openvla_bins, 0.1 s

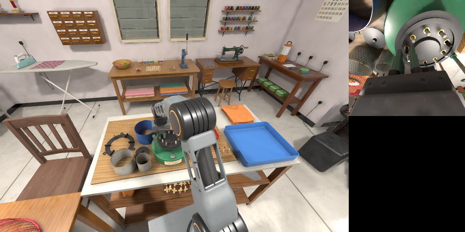R -73 110 782, 0 77 64, 98 -11 13, 16. Base. Camera 744, 0 -76 -64

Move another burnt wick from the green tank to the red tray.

128 130 129 128 128 128 42 128 128 128
